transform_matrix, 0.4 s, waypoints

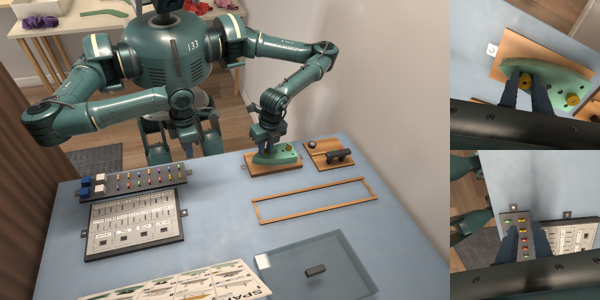R 359 -41 152, -1 -1 -100, 100 0 -1, 23. L 381 215 74, 0 0 -100, -8 100 0, 20. Base. Camera 893 -123 743, -63 24 -74, 35 94 0
right matrix: 0.000 1.000 -0.006 0.359 1.000 0.000 -0.005 -0.041 -0.005 -0.006 -1.000 0.152; gripper: 0.023
left matrix: -0.997 -0.077 0.002 0.381 -0.077 0.997 -0.001 0.215 -0.002 -0.001 -1.000 0.074; gripper: 0.020
base: 0.000 0.000 0.000

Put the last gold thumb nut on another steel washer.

right matrix: 0.000 1.000 -0.007 0.359 1.000 0.000 -0.006 -0.042 -0.006 -0.007 -1.000 0.152
left matrix: -0.749 0.663 0.003 0.381 0.663 0.749 -0.005 0.214 -0.006 -0.002 -1.000 0.073; gripper: 0.012
